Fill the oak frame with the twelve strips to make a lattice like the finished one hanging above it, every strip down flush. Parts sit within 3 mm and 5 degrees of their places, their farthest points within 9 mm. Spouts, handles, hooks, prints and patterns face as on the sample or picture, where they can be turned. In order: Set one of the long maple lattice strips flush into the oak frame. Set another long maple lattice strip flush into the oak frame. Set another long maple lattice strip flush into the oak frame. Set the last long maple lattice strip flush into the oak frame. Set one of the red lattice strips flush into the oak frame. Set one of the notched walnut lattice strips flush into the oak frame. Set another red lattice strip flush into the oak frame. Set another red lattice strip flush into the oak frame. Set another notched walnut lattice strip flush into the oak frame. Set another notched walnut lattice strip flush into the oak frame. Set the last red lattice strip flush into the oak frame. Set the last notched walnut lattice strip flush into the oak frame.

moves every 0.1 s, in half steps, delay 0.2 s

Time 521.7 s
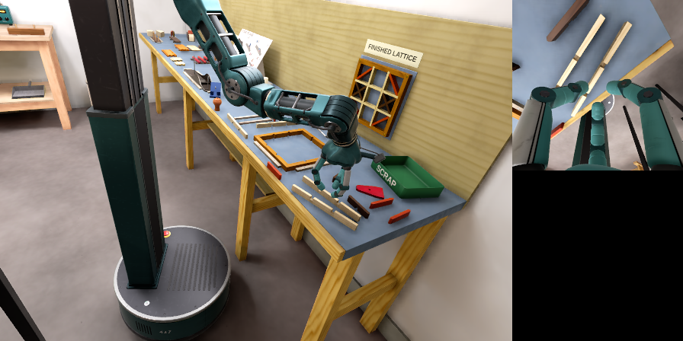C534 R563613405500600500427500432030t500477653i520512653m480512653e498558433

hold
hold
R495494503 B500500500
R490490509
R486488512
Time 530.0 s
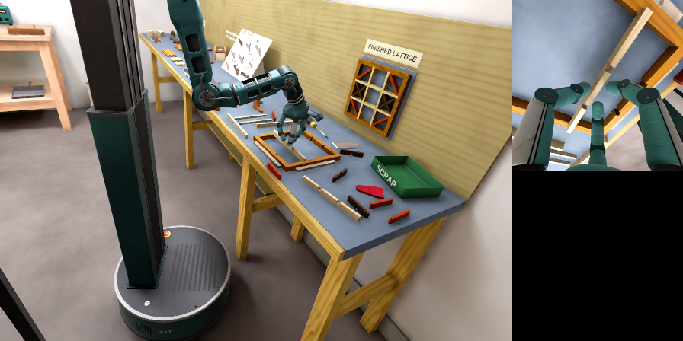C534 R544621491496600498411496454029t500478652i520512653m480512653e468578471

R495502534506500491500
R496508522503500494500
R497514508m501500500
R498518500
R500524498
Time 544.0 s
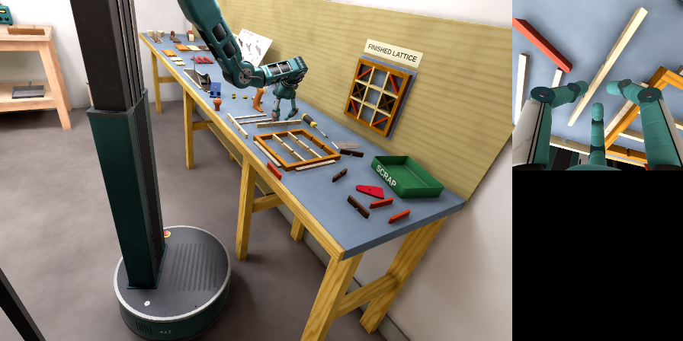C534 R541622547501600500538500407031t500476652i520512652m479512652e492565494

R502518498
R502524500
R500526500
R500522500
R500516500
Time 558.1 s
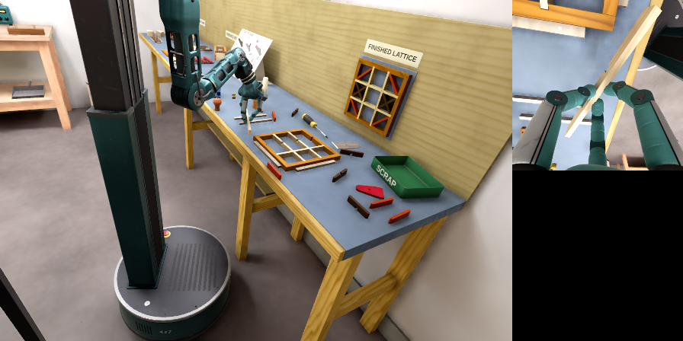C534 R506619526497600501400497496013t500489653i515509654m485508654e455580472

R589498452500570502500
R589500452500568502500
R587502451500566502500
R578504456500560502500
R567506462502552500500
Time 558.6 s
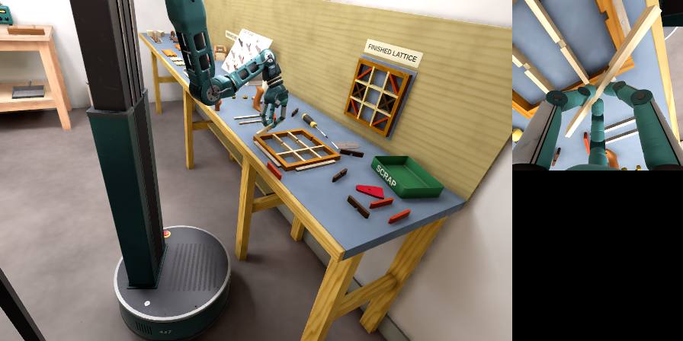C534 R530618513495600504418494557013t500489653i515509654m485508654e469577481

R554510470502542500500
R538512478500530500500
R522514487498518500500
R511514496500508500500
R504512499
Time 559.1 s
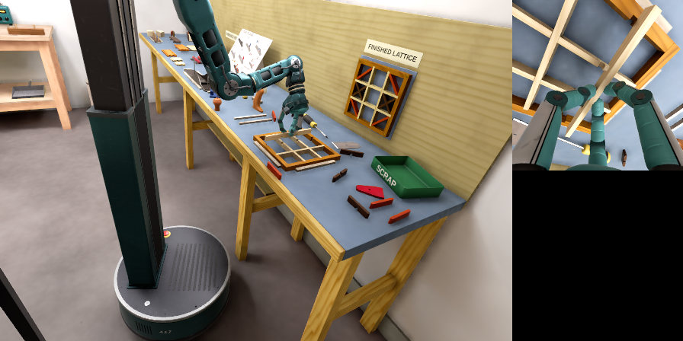C534 R547620504496600507451492587013t500489653i515509654m485508654e483572484

R500508500500500498500
hold
R500500500
hold
hold
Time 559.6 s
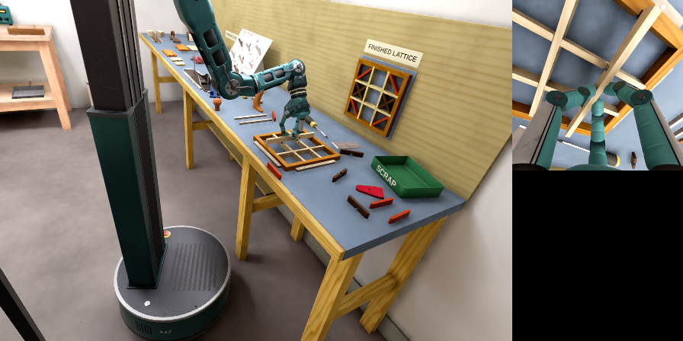C534 R548623503496600507454492588013t500489653i515509654m485508654e484572484

R500502500
R502504500500502498500
R500506500
R500508500
R500508500
R500508500
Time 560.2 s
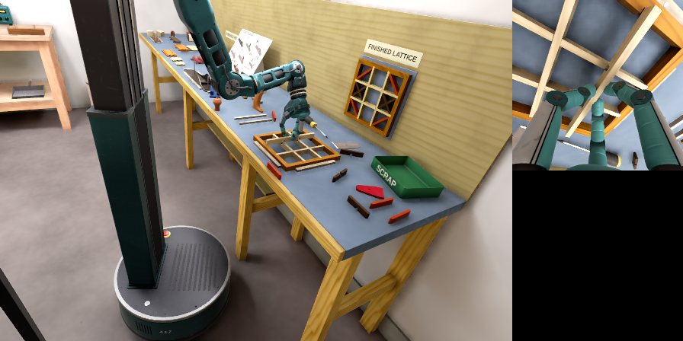C534 R548624503497600507455492589013t500489653i515509654m485508654e484572484

R498510500
R498510500
hold
hold
hold
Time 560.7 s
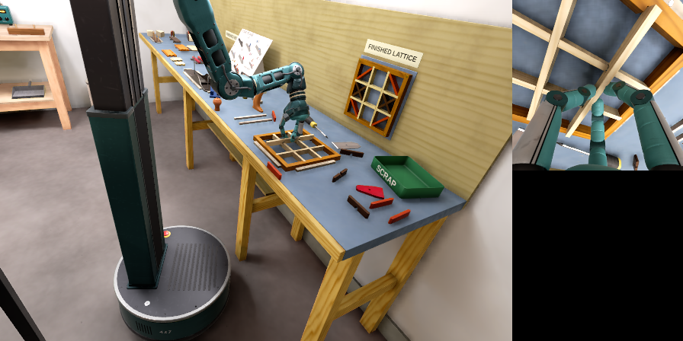C534 R548625503498600507455492589013t500489653i515509654m485508654e483572484

R498500500t500511495i499499499m501499499
R498498500t500501500i499500500m501500500
R498498502t500499500i501500500m499500500
R498498502t500499500i501500500m499500500
R498492500t500499499i502501499m499501499
R500486498502498500500t500498499i503501499m498501499
R503484496494500497500t500491498i506503499m495503499
R505486495485500493500t500490499i505503499m495503499
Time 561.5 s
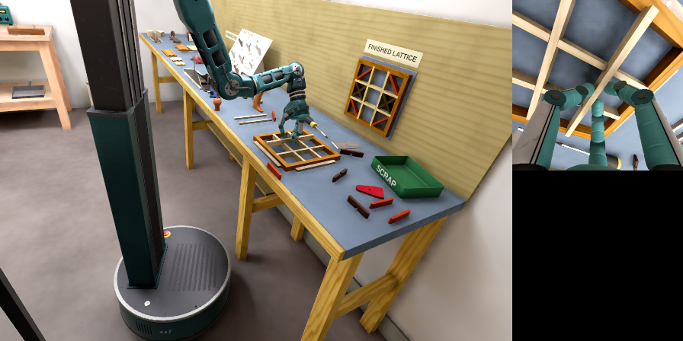C534 R548625503497600507455492589019t500485654i517510654m483510655e483572484

R506490491481500493500t500493499i502501499m497502499
R508498489481500493500t500498500m500500499
R505508493
R501516496496500497500
R498522498
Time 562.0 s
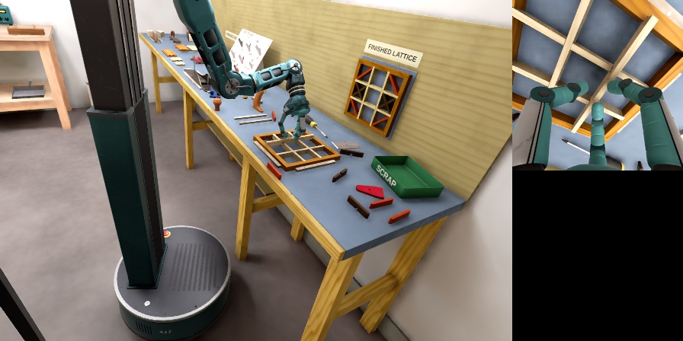C534 R549622501502600495454505589031t500476652i521512653m479512653e483572486

R498524498
R496522497
R494522497
R494520497
Ri500500501
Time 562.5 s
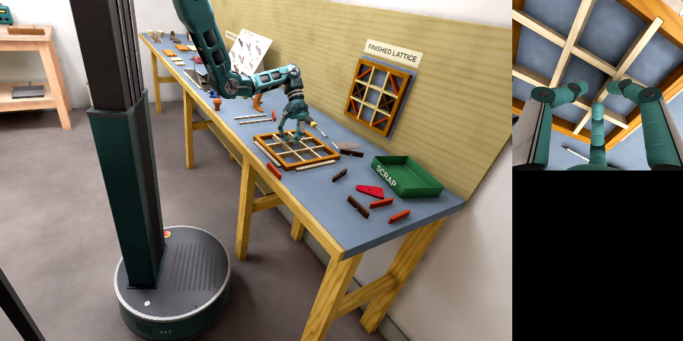C534 R549626500504600494454507589030t500476653i520512652m480512652e482572486

R496520497
hold
R496516497i501500502
R495498505498496502500m499501502
R493478515498490502500
R491468541500478502500
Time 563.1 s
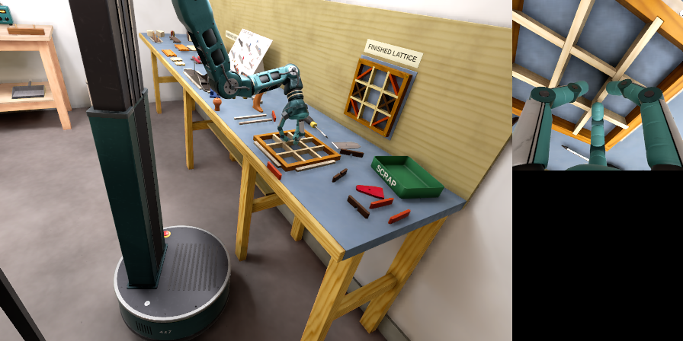C534 R549626500504600495455506589029t500476653i519511651m480511652e482572486

R485472566502468502500m501500500
R480482588502458502500i500500499m501500499
R480490600502452502500
R481494604504450503500
R479496604504450503500
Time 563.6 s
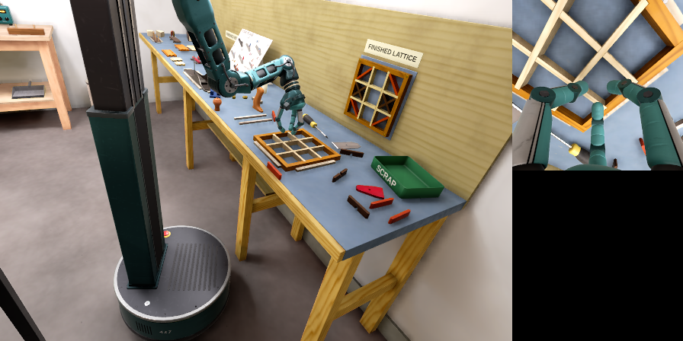C534 R546620514503600495435506576031t500476653i520512653m479512653e481572490

R479498604504450503500
R479500604502450502500
R479500604502450502500
R477500604504450503500
R481502594504454503500
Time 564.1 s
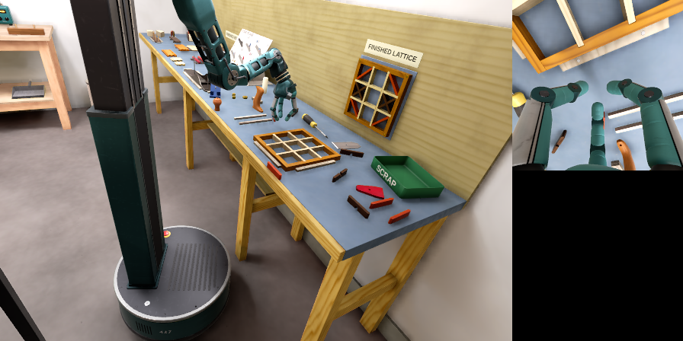C534 R540619542502600498408503538030t500476653i520512652m480512652e480569500

R485506581502462502500
R488506563502470502500
R490508547502476502500
R494510527502486500500
R497510516502492500500
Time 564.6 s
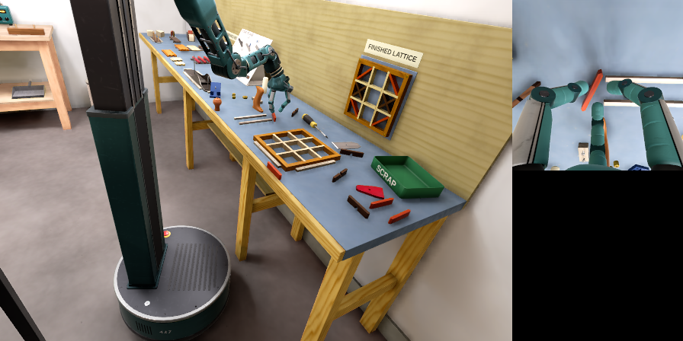C534 R535620565500600499400500500030t500476653i520512652m480512652e481563511

R499508506
R500502500500500500500
hold
hold
R500510500
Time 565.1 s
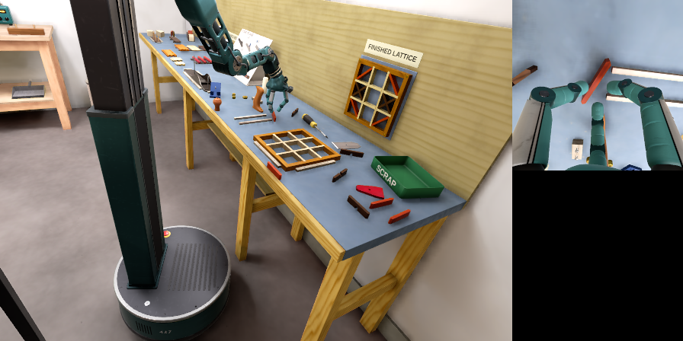C534 R534622570500600500400500493030t500476653i520512652m480512652e481561513

R500518500
R502524500
R502526500502500498500
R500522500
R498514500
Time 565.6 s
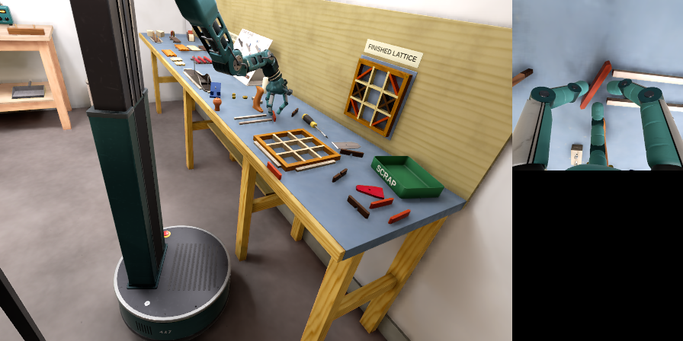C534 R534626570500600500400500493030t500476653i520512652m480512652e481561513

R500506500
hold
hold
R500500500
Rt500509501i494497501m506497501
Rt500511499
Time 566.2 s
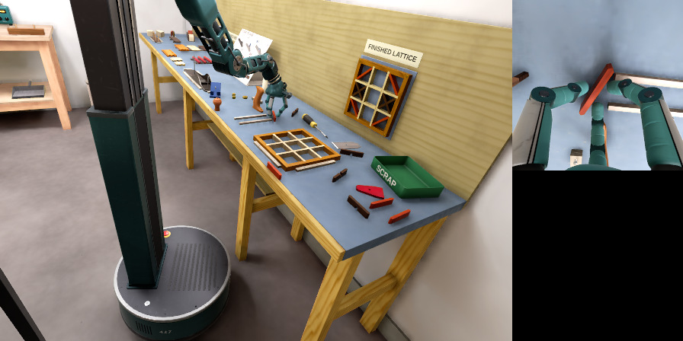C534 R534629570500600501400500493030t500476653i520512652m480512652e481561513

Rt500513498i494497501m506497501
Rt500515495i493496499m506496499
Rt500515494i492495498m508495498
Rt500516494i491495498m510494497
Rt500516493i490494497m511494496
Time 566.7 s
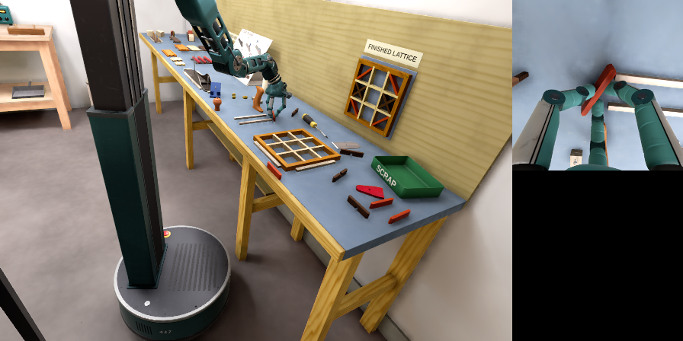C534 R534629570500600501400500493015t500488653i516509654m484509654e481561513

Ri489493495m513493494
Ri487493494
hold
hold
R498486498
R499470492
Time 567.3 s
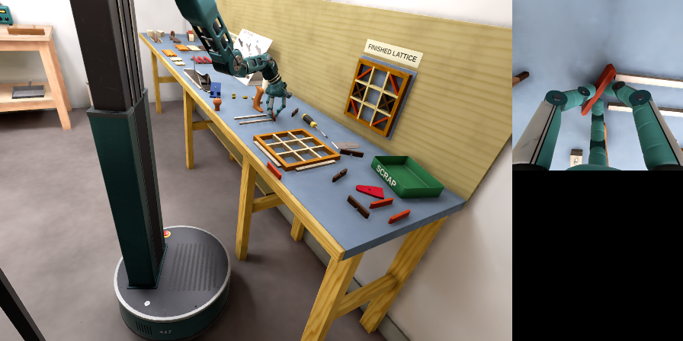C534 R534629570500600501400501493014t500488653i515508655m485508655e481561513

R499458471500504502500
R495458444499510504500
R491466417499514506500
R490478401499516506500
R489488393499518506500
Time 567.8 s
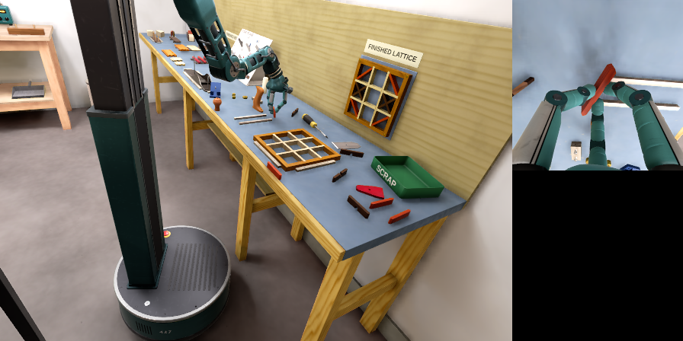C534 R533620561499600501400499498014t500488653i515508655m485508655e479565508

R489492393501518508500
R489496393501518508500
R491500395499516506500
R489502393499516506500
R489502395499518508500
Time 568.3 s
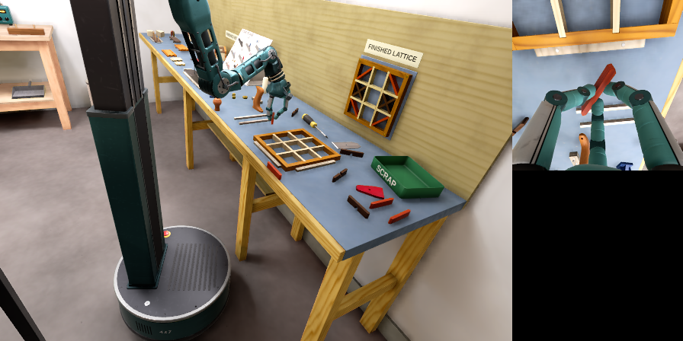C534 R530617533493600502401493514014t500488653i515508655m485508655e473574490

R489504405501516506500
R493508418501514504500
R494512436499510504500
R495516455497508504500
R496516473
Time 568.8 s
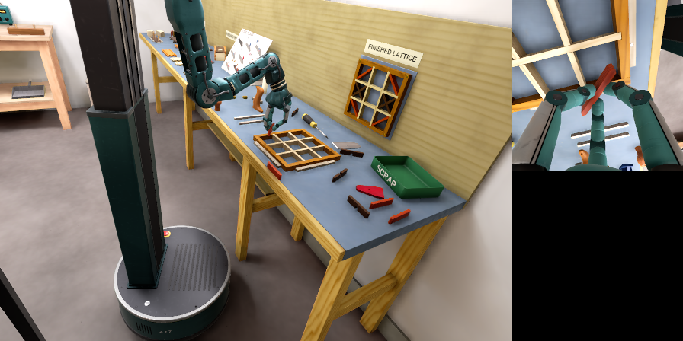C534 R528619508488599505405487528014t500488653i515508655m485508655e465578477

R498516488
R500512498500500500500
R500508500
hold
hold
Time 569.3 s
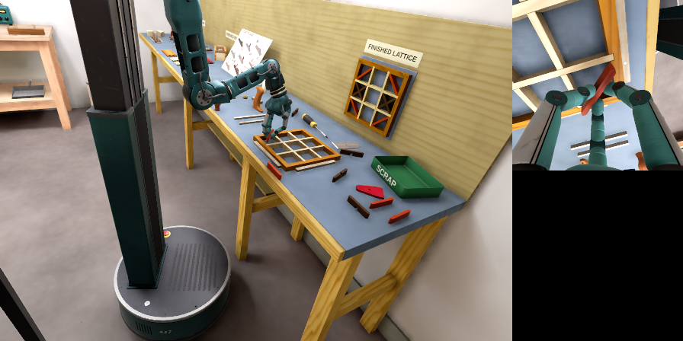C534 R527622503487599504406486530014t500488653i515508655m485508655e462579474

hold
R502502500
R502504500
R502506500
R500508500
R500510500
R498510500
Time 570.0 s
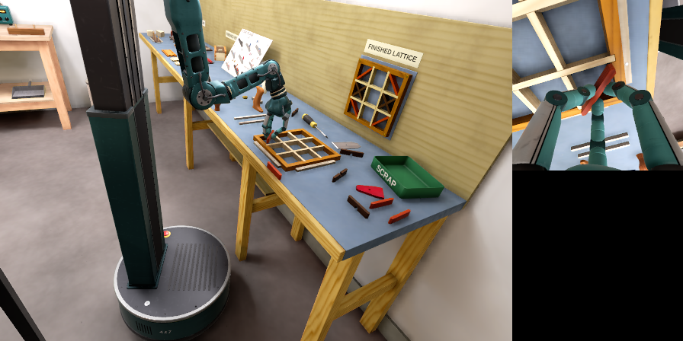C534 R527623503487599504406486530014t500488653i515508655m485508655e462579474

R498508500
R500508500498500500500
hold
hold
hold
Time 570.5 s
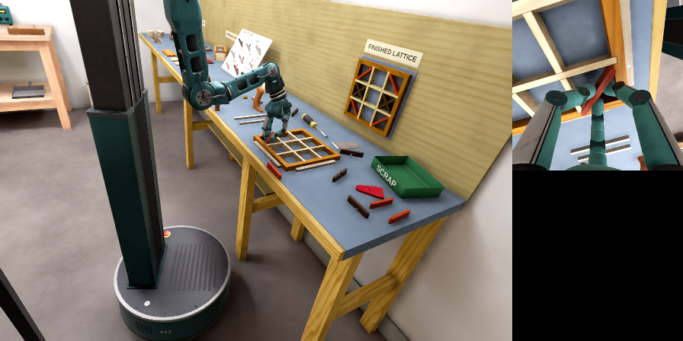C534 R527625503487599504406487530013t500488653i515508655m486508655e462579474

R498500500t500508497i498499499m502499499
R498498500t500501500i499500500m501500500
R496498499t500499500i501500500m499500500
R496498499t500499500i501501500m499501500
R498492500502500502500t500499499i502501499m498501499
R500484498t500499499i503502500m497501500
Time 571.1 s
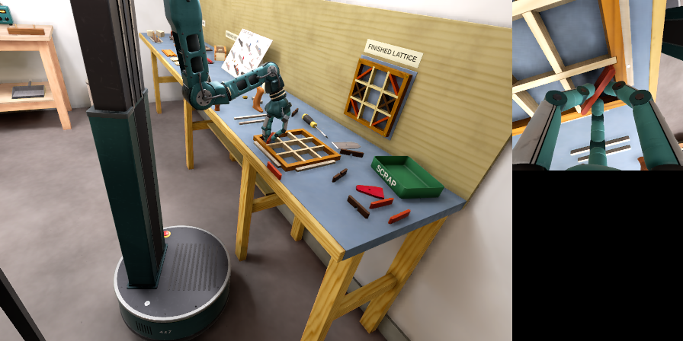C534 R527625503487599504406487530016t500486654i515509655m484509655e462579474

R504482499497500491500t500493498i505503499m495503499
R506484499493500479500t500490498i505503499m495503499
R509490497490500472500t500493499i503502498m497502498
R511498498492500472500i501501499m499500499
R509508497495500483500i500500499
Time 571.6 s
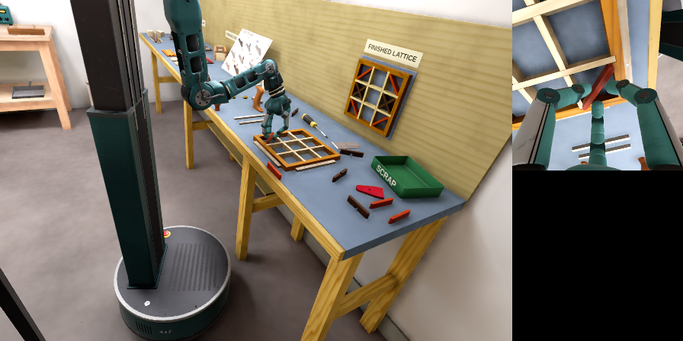C534 R528622502494600502405493530028t500479653i520511654m480511654e460579473

R504518499t500501500
R500522498
R500524500m501500500
R498524498
R496524497m501500499
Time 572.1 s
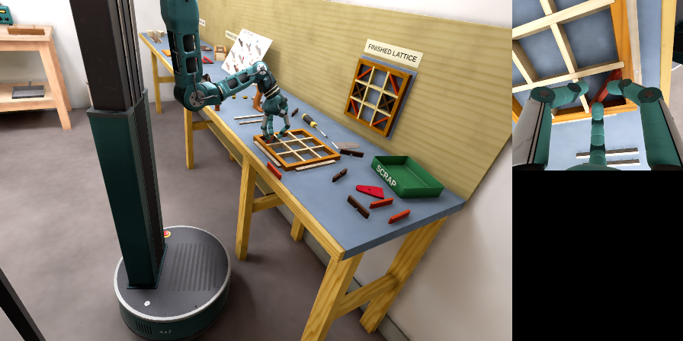C534 R530624502507600498405507530030t500477652i520512652m479512653e456580471

R496520497
Ri500500501
hold
Rm499500502
R500514498
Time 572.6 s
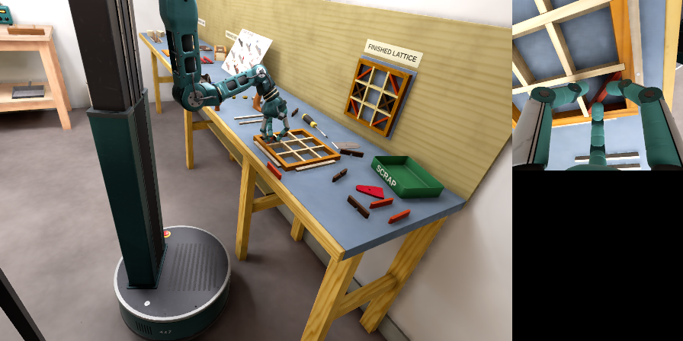C534 R529626502507600498405507530029t500477652i519511651m480511651e456580471

R505496493i501501502
R515476484500504502500i501501502
R536468467500508502500
R554474452500512502500
R569484436502518502500i499500499
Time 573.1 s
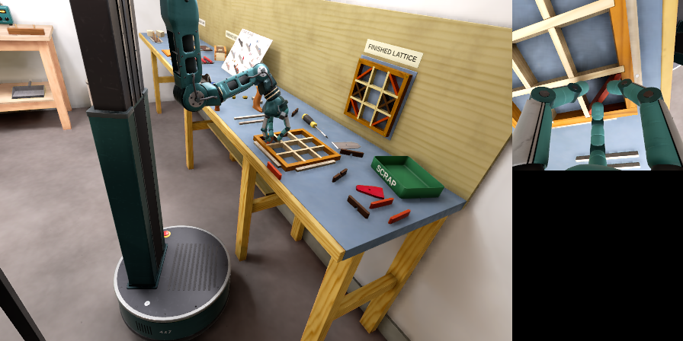C534 R531624500506600498405506531030t500477652i521512653m479512653e457580471

R579490428502520502500m500500499
R586494423500520502500
R586496423500520502500
R585496425500520500500
R584498422500520500500
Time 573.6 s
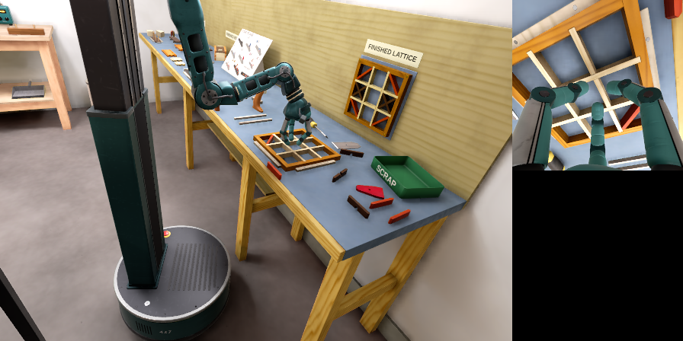C534 R549620483503600498411504546030t500477652i520512652m480512652e470578474

R584500422502520502500
R583500424502520502500
R576502431500518500500
R567504440500516500500
R550506455500514500500
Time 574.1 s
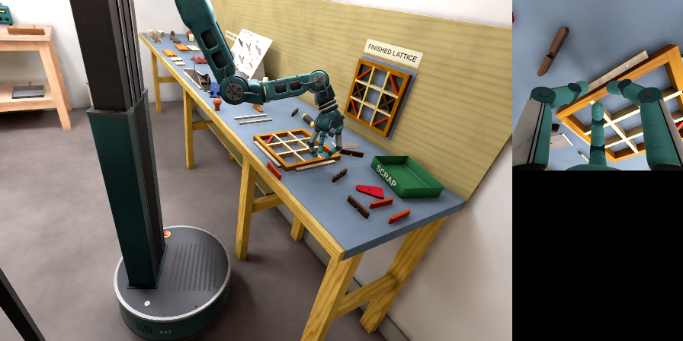C534 R572619462500600500421500562030t500477652i520512652m480512652e493570470

R538508466500510500500
R522510479
R512510490500502498500
R505508497
hold
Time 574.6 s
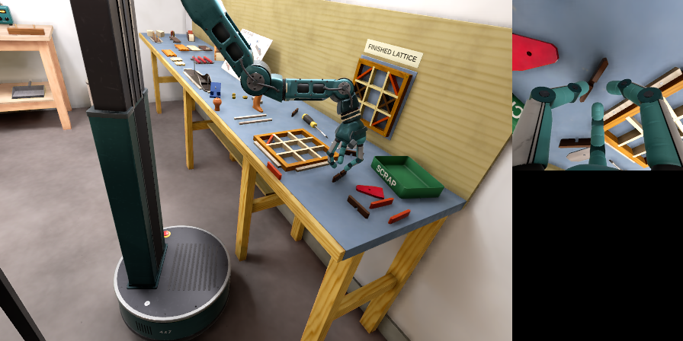C534 R585621451499600500428499570030t500477652i520512652m480512652e507560466

hold
hold
R500508502
R499518504498500500500
R499524504
R499526504
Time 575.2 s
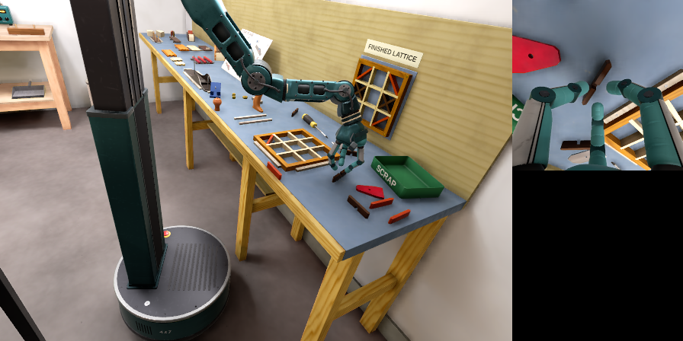C534 R585623450500600500428500570030t500477652i520512652m480512652e507560466

R500522502
R500514500
R500506498
hold
hold
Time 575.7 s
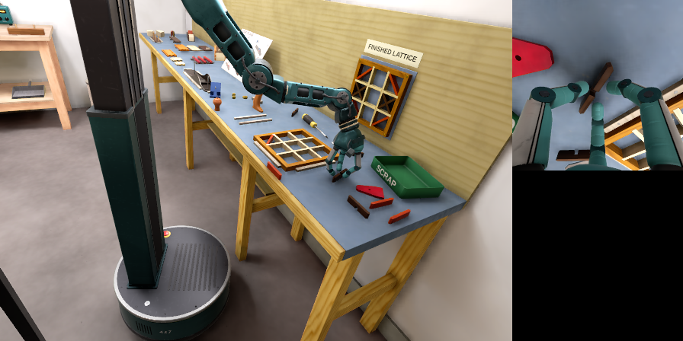C534 R585629451500600499428500570030t500477652i520512652m480512652e508559466

hold
Rt500507501i496497501m504497501
Rt500508500
Rt500509499
Rt500511497i495497500m505497500
Rt500511497i494497500m505497500
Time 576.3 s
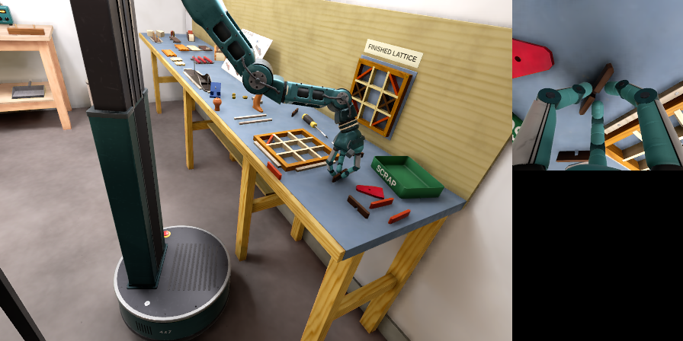C534 R585629451500600499429500570021t500483653i517510653m483510653e508559466

Rt500511497i494497499m505497500
Rt500511496i493496498m506497499
Rt500512495i491495496m507496498
Ri490494495m509495496
Rm510494495
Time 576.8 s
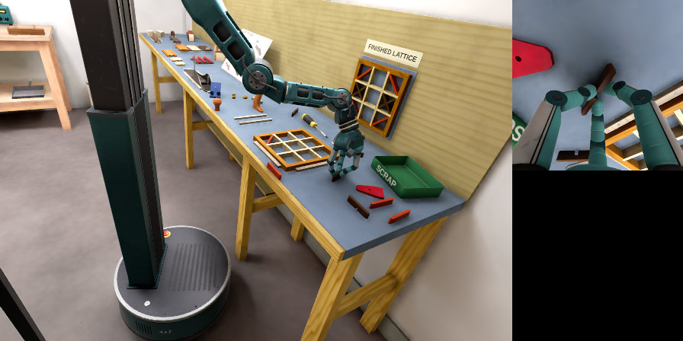C534 R585629451500600499429501570014t500490653i515509655m485509655e508559466

hold
hold
R500486502505506505500
R497470506512512512500
R494464511521528518500
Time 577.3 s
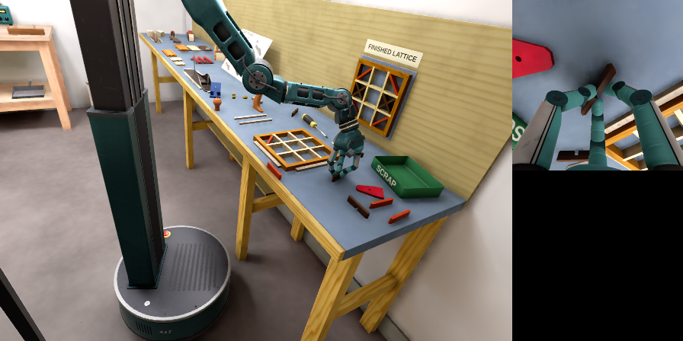C534 R585629451500600500429500570012t500490653i514508654m486508654e508559466

R487470518529544521500
R482474525533560520500
R475482530536570518500
R471488532536576514500
R470490534537578508500
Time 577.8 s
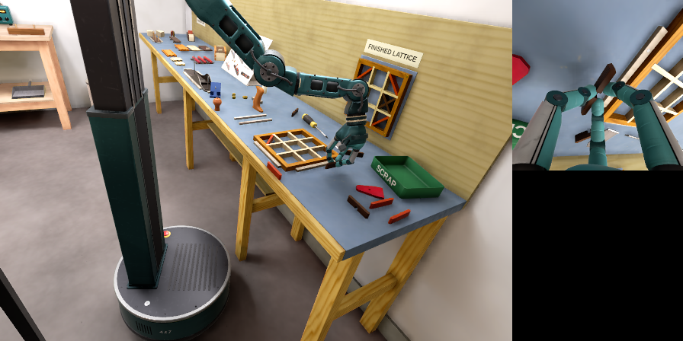C534 R582621457489596527462471588012t500490653i514508654m486508654e515552463

R470494536534578502500
R468496537531580497500
R467496539528580492500
R467498541522582489500
R467500543518582489500
